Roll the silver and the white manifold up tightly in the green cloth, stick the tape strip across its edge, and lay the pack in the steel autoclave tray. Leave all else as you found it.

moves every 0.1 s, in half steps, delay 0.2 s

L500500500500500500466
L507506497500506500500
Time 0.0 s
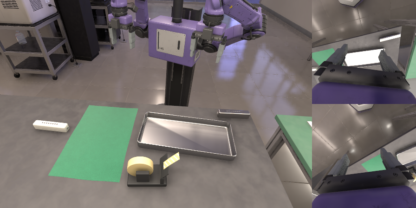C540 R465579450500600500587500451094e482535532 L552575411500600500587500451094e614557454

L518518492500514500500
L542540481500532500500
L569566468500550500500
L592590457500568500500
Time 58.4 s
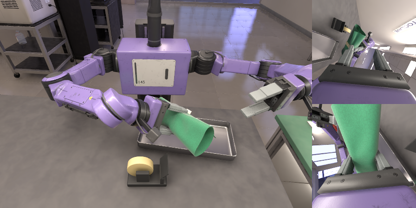C540 R523596343575560527461574445061e418584379 L565572334407518468489403478060e633596427

R528578551434446572500
R528576551442444574500
R527572549449442575500
R526564545456444571500
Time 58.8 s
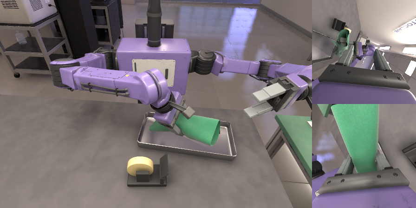C540 R528608351542590516460533415061e431571380 L565572334407518468489403478060e633596427

R520550537466452560500
R513536527475464547500
R508520516487478528500 L498498501
hold
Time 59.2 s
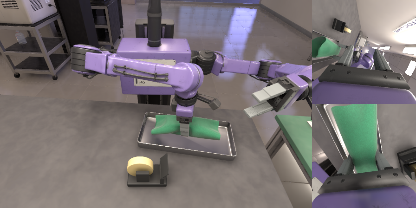C540 R532618357504600502479502402061e448563384 L565572334407518468489403478060e633596427

hold
hold
hold
hold
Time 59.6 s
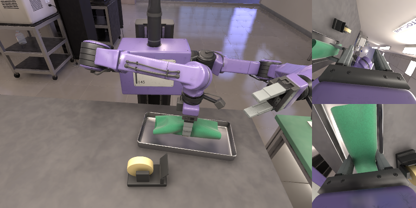C540 R532618358500600500482500402061e452561385 L565572334407518468489403478060e633596427

R499508503
R500518504
R500538509500498500500
R501552513
R500560515
R502560519
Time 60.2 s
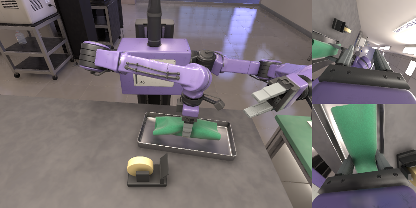C540 R532623359500600500483500401061e452563384 L565572334407518468489403478060e633596427

R501552517
R503544516
R502530510
R501520506
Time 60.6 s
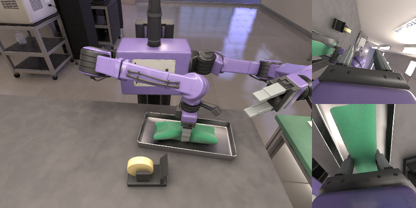C540 R532631361500600500483500401061e451567382 L565572334407518468489403478060e633596427

R500510504
hold
hold
hold
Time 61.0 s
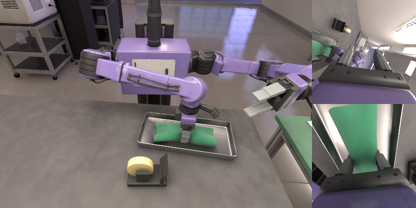C540 R532633362501600500483500401061e451568382 L565572334407518468489403478060e633596427

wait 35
R499506503501500502527 L500500500500500500534
R499502503
R501492502
R500476500
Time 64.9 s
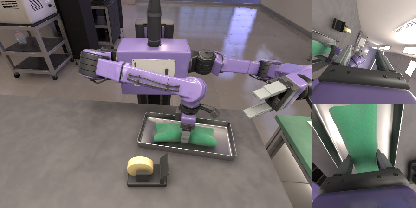C540 R532634362500600500483500401088e451568382 L565572334407518468489403478094e633596427

R500454500
R499432503
R501404511
R501384522
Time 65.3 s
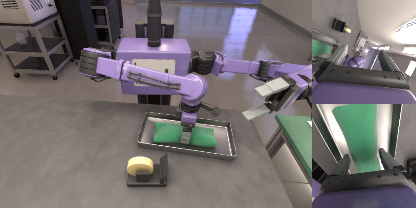C540 R532627362500600500483500401088e452565383 L565572334407518468489403478094e633596427

R500368533 L500500500
R501366539500500500506
R500384538
R500410529
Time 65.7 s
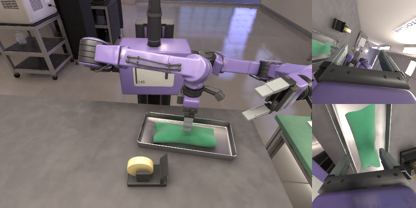C540 R533608366500600500483500401094e451557388 L565572334407518468489403478094e633596427

R500446520
R500472509
hold
hold
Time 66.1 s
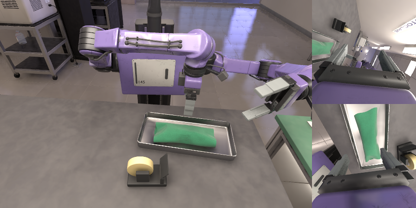C540 R533599369500600500483500401094e452552391 L565572334407518468489403478094e633596427

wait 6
R499500498
hold
hold
hold
hold
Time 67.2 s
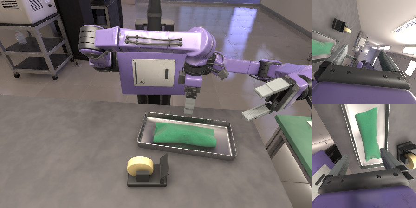C540 R533599369500600500483500401094e452552392 L565572334407518468489403478094e633596427

hold
hold
hold
hold
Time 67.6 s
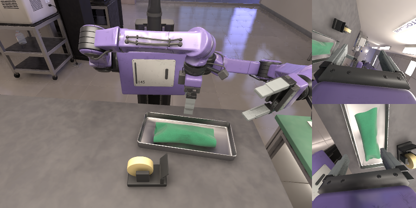C540 R533599369500600500483500401094e452552392 L565572334407518468489403478094e633596427

hold
hold
hold
hold
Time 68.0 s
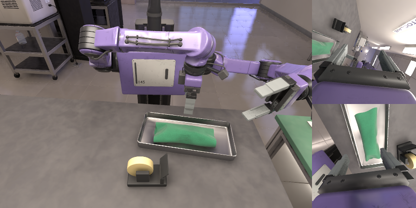C540 R533599369500600500483500401094e452552392 L565572334407518468489403478094e633596427

done
